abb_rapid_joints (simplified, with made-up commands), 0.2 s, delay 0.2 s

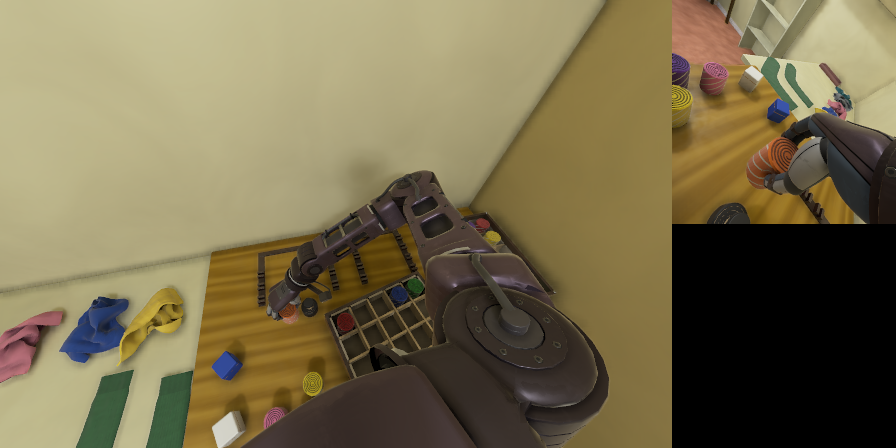R joints 68 40 -114 108 71 -25 -18, 356 -32 960, 0 0 -100, 3 100 0, 36, tips 13 14 105, 20 62 106, 5 62 105, -9 34 54, -18 33 49. Torso joints 865. Base. Camera 116 -42 1585, 53 -32 -78, -52 -85 0
MoveAbsJ [68.1,40.3,-113.8,108.0,70.9,-25.3,-17.7], v10, fine, tool0;
g_MoveTo 35.7;
Set_thumb [12.6,13.7,105.0];
Set_index [20.2,62.3,105.7];
Set_middle [5.5,61.8,105.1];
Set_ring [-8.6,34.2,54.1];
Set_little [-18.2,33.0,48.9];
Set_torso [865.4];
Set_base [0.0,0.0,0.0];

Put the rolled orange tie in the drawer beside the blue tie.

MoveAbsJ [68.3,57.2,-114.7,106.9,106.9,-32.8,-73.9], v400, fine, tool0;
g_MoveTo 32.7;
Set_thumb [12.7,15.7,104.8];
Set_index [20.0,61.6,105.5];
Set_middle [5.5,60.8,104.7];
Set_ring [-8.7,34.3,54.8];
Set_little [-18.0,33.0,49.0];
